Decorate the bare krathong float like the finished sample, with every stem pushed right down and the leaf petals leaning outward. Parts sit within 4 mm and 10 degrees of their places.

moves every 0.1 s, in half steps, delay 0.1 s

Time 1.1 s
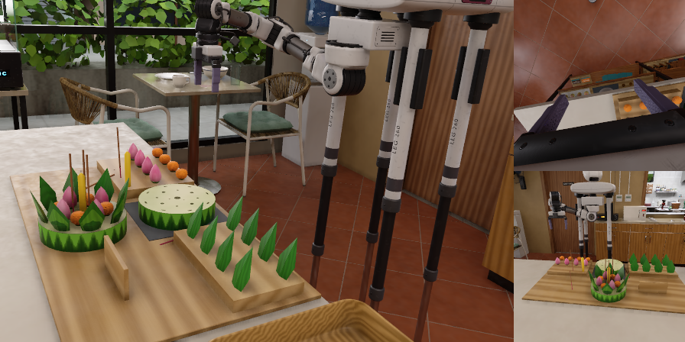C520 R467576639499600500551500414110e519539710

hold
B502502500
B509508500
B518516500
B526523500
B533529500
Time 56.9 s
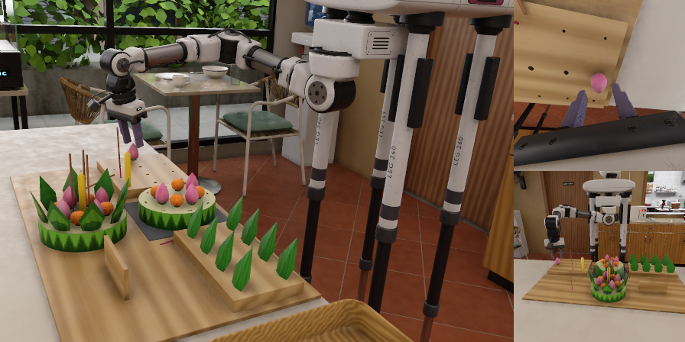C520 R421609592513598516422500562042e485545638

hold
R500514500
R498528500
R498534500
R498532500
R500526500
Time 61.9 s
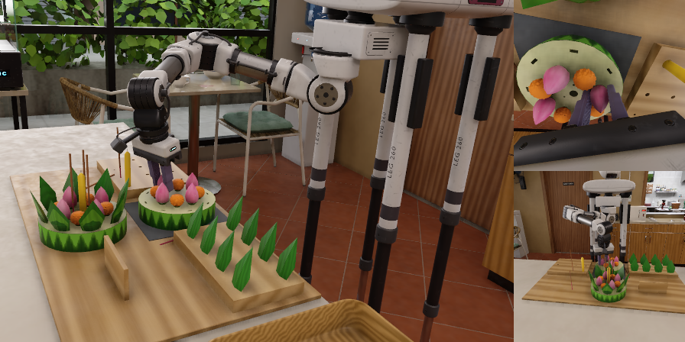C520 R454614525513598516422500562027e467545603

hold
hold
R500496500
R500482500
R500464498
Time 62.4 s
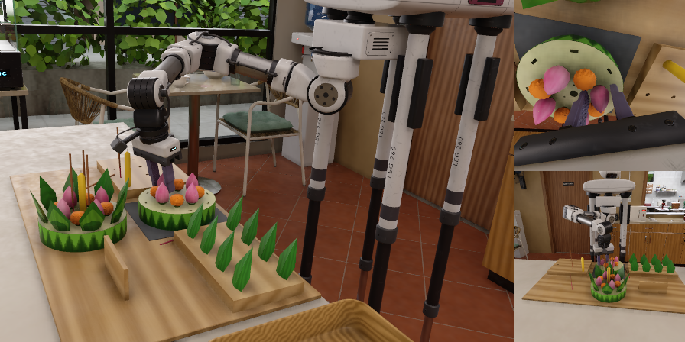C520 R454614525513598516422500562036e467545603

R502444493499502502500
R510432481499504502522
R525436454497512503500
R541450425493520506500
R550472406490526509500
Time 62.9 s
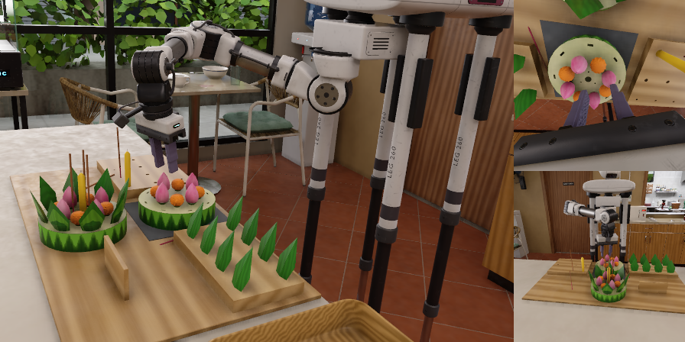C520 R457599518511599513426500567036e468537600

R555490399488530511500
R558502396489532513500
R556510399491532513500
R549524409492524510500
R541536425496516507500
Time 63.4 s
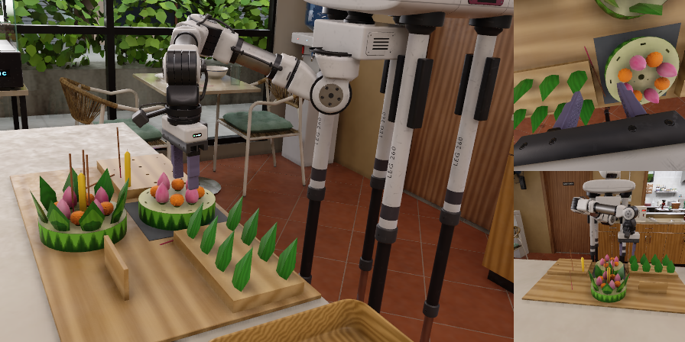C520 R471597490502600502447499585058e468532581

R525538454497510503500
R513532480
R503518495
hold
hold
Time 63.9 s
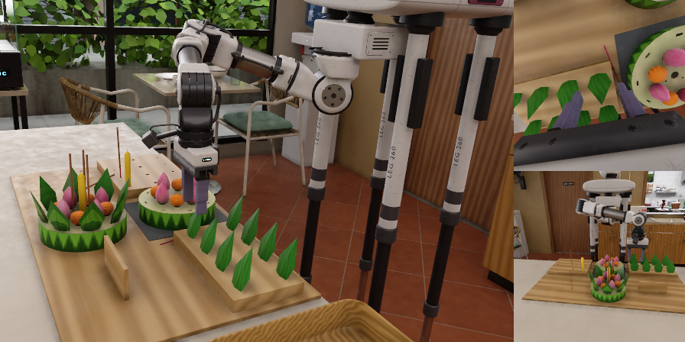C520 R476605481500600500452500588058e468535571

hold
R502518501500498500500
R502534501
R502542501500498500500
R500538500
R500530500
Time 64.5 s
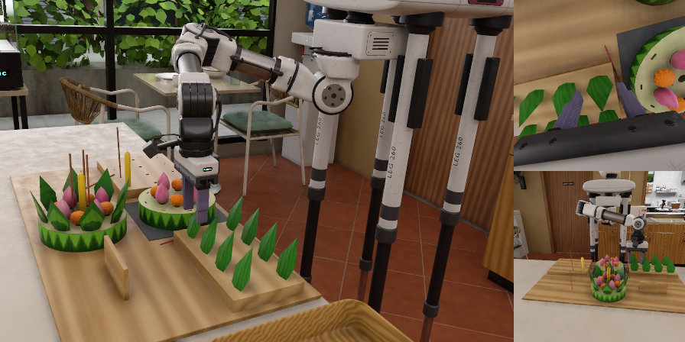C520 R476611482500600500451500587058e467538570

R500520500
R500512500
R500506500500500500460
R500502500500500500460
R500500500500500500460
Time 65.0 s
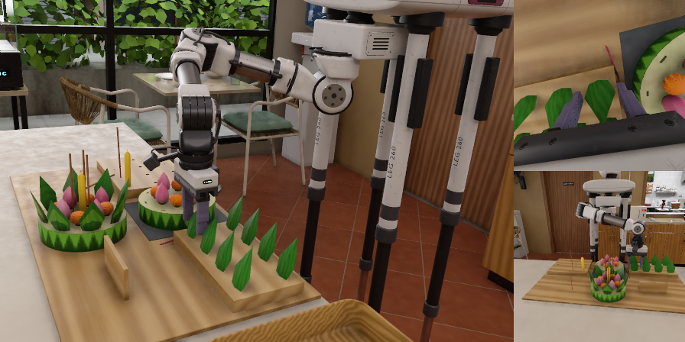C520 R476616482500600500451500587058e467540570

R500498500500500500460
R500496500500500500490
R500480500500500500490
R498462500500498500490
R496438507500494500500
